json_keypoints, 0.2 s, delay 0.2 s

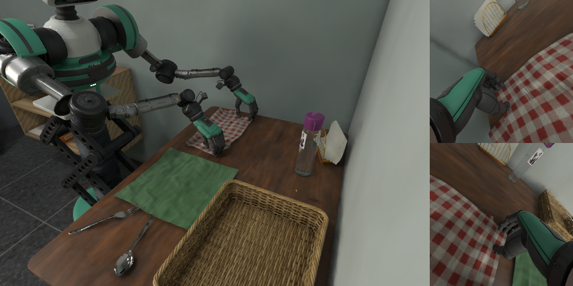R 552 98 15, 1 0 -100, 100 -5 1, 36, tips 15 21 124, 21 72 126, 4 72 125, -13 72 122, -27 74 109. L 568 392 16, 2 0 -100, -100 6 -1, 36, tips 15 -20 125, 21 -72 126, 4 -72 126, -13 -72 122, -28 -74 109. Base. Camera 944 -634 589, -39 74 -55, 89 46 -2
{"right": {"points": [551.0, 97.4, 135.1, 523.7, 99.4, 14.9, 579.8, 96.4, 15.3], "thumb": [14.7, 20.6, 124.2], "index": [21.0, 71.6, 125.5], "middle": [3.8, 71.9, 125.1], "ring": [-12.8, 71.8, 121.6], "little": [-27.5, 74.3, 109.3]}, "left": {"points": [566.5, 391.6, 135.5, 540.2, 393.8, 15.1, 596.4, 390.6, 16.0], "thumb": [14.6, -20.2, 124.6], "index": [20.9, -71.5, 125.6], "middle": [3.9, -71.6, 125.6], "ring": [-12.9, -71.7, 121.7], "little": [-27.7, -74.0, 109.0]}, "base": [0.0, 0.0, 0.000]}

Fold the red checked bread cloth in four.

{"right": {"points": [552.0, 96.9, 129.8, 530.7, 98.5, 9.8, 572.7, 96.1, 9.7], "thumb": [14.7, 26.3, 124.2], "index": [20.9, 62.0, 125.5], "middle": [3.7, 63.7, 125.1], "ring": [-12.8, 63.7, 121.6], "little": [-27.6, 66.0, 109.3]}, "left": {"points": [566.8, 391.9, 129.1, 548.0, 393.5, 8.9, 588.0, 391.2, 9.3], "thumb": [15.5, -26.9, 124.8], "index": [20.9, -61.8, 125.6], "middle": [3.9, -61.8, 125.6], "ring": [-12.8, -63.6, 121.7], "little": [-27.7, -65.9, 109.0]}, "base": [0.0, -0.2, 0.000]}
